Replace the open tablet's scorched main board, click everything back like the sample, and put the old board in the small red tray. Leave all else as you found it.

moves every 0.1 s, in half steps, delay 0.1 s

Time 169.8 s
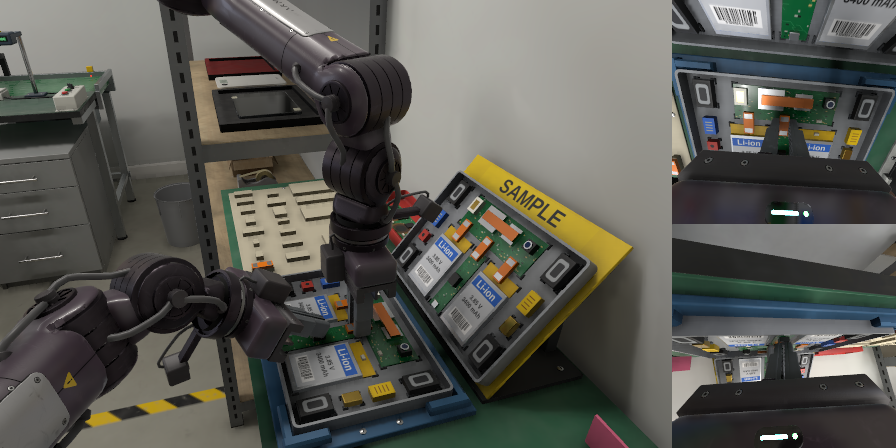C528 R494597361567559545445499583003e443556251 L505601364501600500528500404013e454498406

hold
hold
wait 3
L500498500500500502510
L500500500500500502508
hold
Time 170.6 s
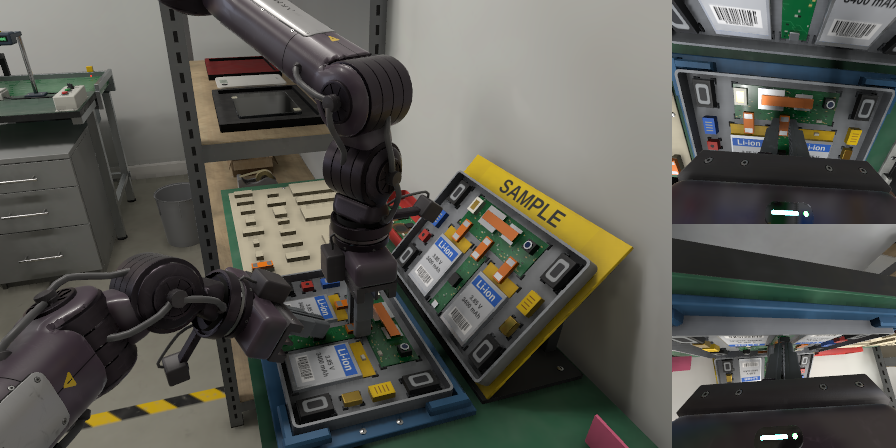C528 R493597361567559545445499583003e443556251 L505601364500600500528500404013e454498406

hold
L498498500
L498488500
L498476501
L493468511
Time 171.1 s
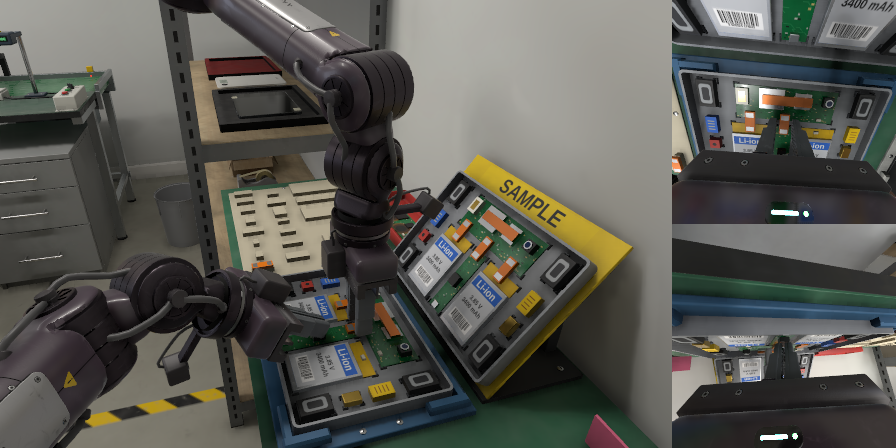C528 R493597361567559545445499583003e443556251 L505598364500600500528500404021e454496407

L488470526
L482480541
L475492552
L461498561e468486550
L448500564
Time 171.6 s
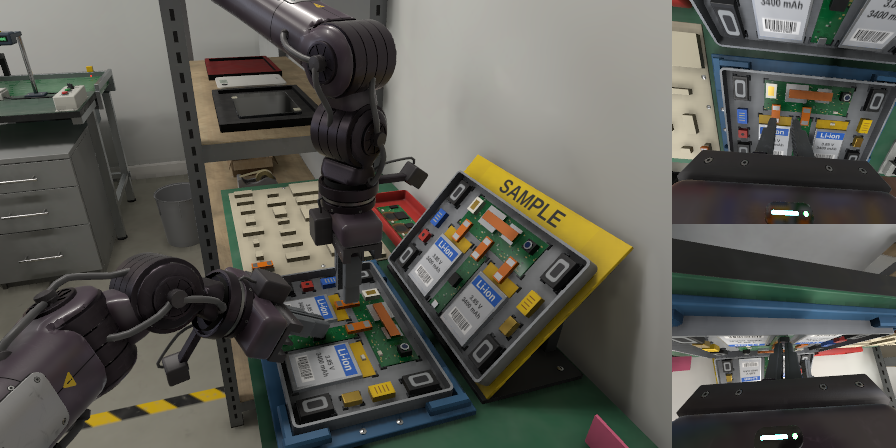C528 R493597361567559545445499583003e443556251 L499593376500600500528500404021e448492418

L435500565
L423500564
L422500560
L425502556
L435502548
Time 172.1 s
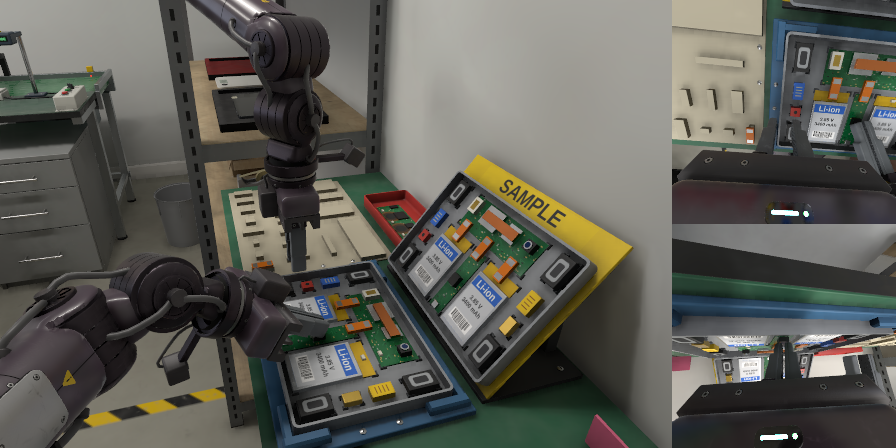C528 R493597361567559545445499583003e443555251 L479593393500600500528500404021e430490436

L445504541
L458508531
L468510521
L483512510
L495512503
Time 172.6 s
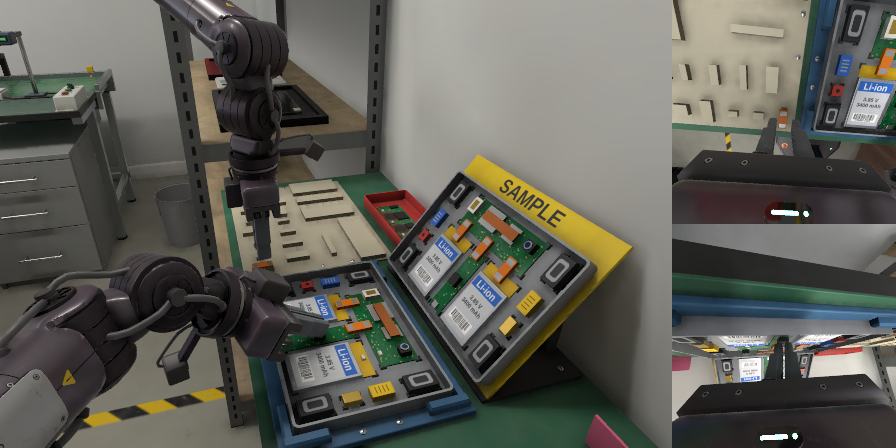C528 R493597361567559545445499583003e443555251 L469595401500600500528500404021e419490442

hold
L500502498
hold
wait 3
L501500496
hold
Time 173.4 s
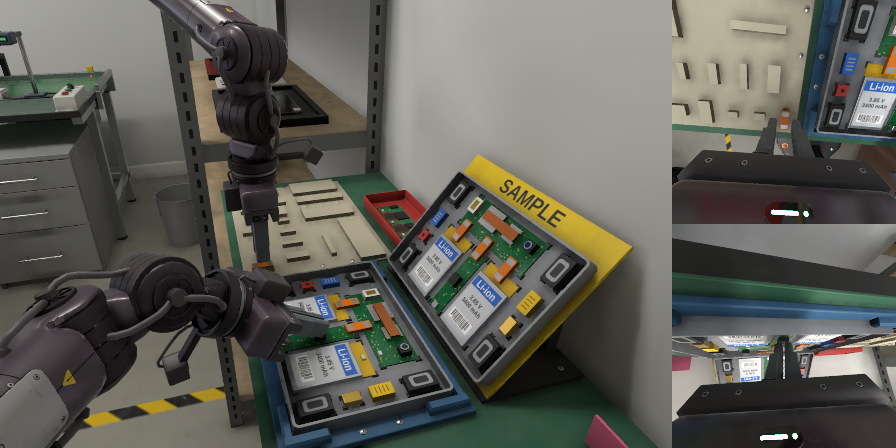C528 R493597361567559545445499583003e443555251 L469596401500600500528500404021e419491441

hold
hold
L500508498
L500518498
L500520498
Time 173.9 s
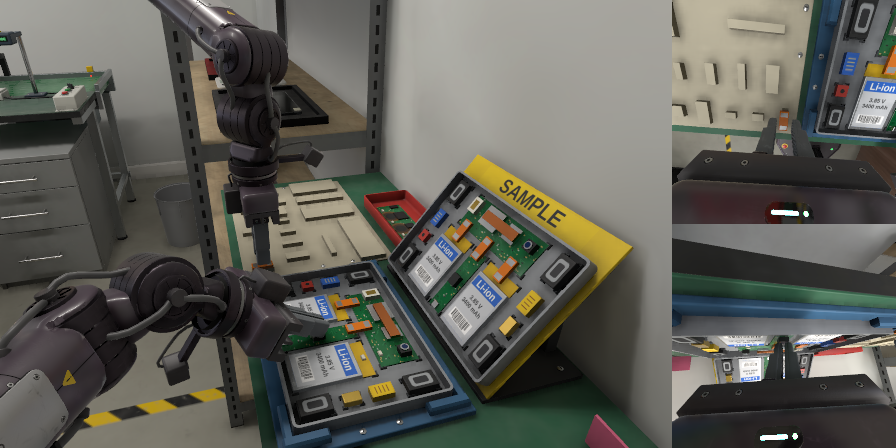C528 R493597361567559545445499583003e443555251 L469598401500600500528500404021e420492441

L500516500
L498510500
L500504498
L500502498
hold
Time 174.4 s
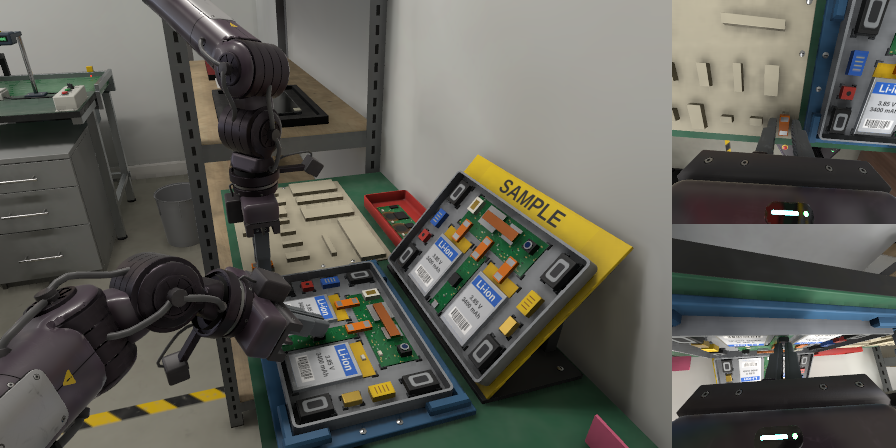C528 R493597361567559545445499583003e443555251 L469601401500600500528500404021e421493441

hold
L500498498500500500479
hold
hold
hold
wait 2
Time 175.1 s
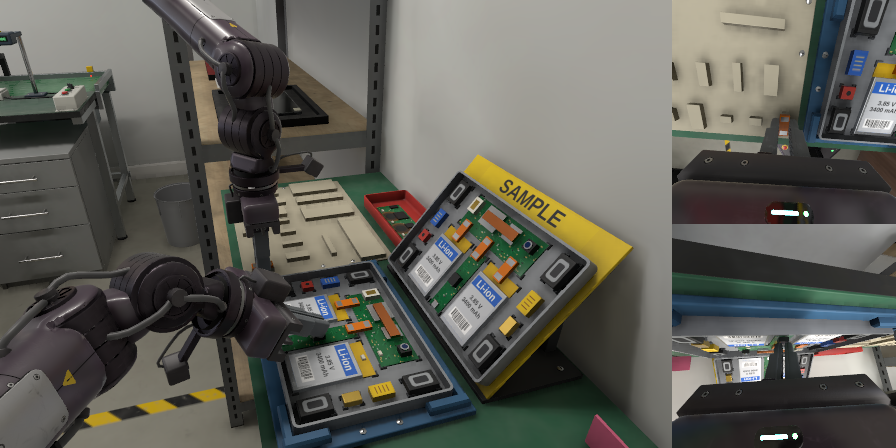C528 R493597361567559545445499583003e443555251 L469601401500600500528500404013e421493441

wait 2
L500488498e502490500
L502474499e500484502
L510468492e504482501
L518472484
L536478469
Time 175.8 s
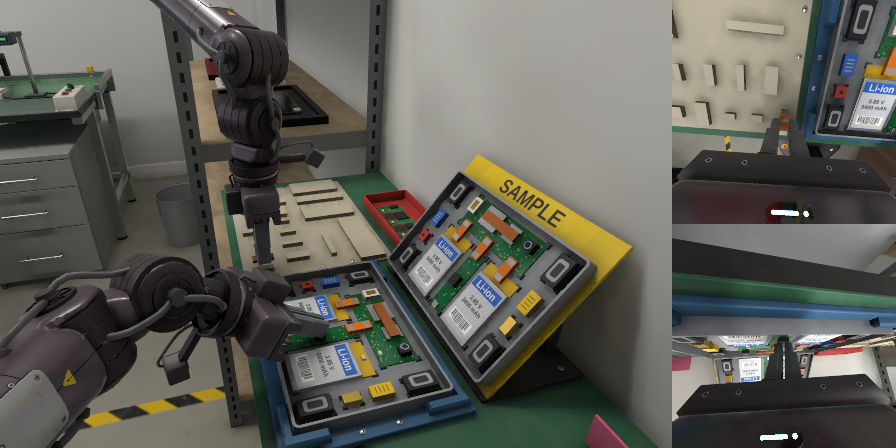C528 R493597361567559545445499583003e443556251 L470596400500600500528500404013e422490440

L555484458
L570492447
L578498438
L579498434
L573498433
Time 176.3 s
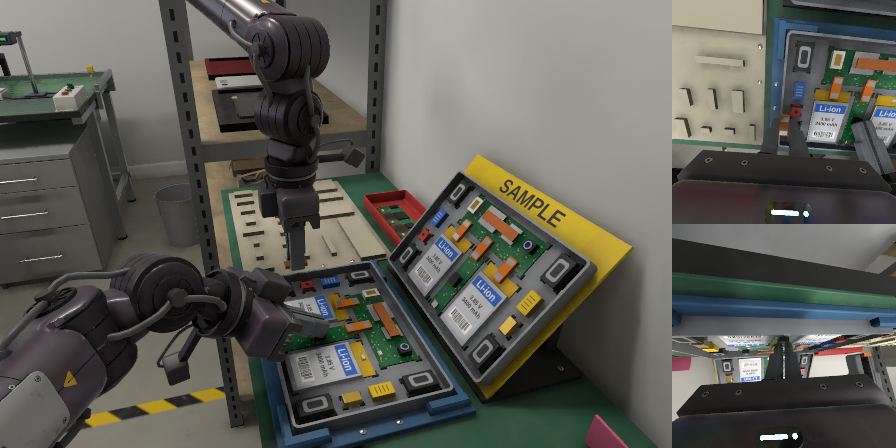C528 R493597361567559545445499583003e443556251 L487593386499600500528500404013e440491427

L563500435
L553500432
L544500428
L533500428
L527500428
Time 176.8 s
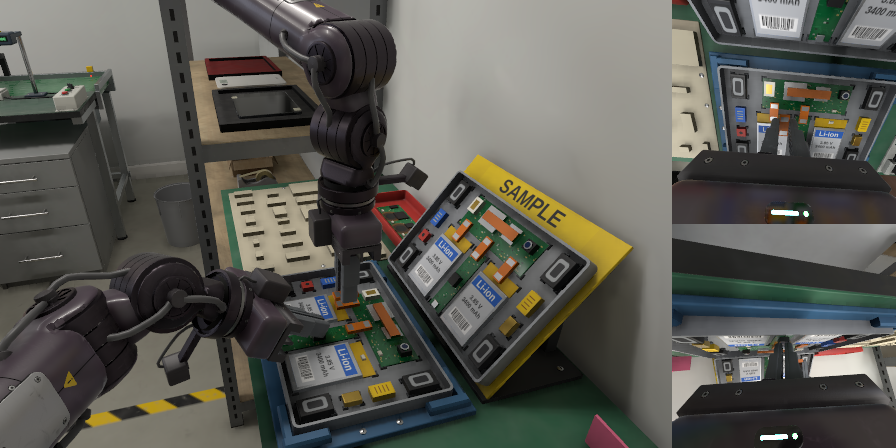C528 R493597361567559545445499583003e443556251 L503593367499600500528500404013e453494409

L524500432
L519504445
L514508460
L507510477
L502510492e503500486
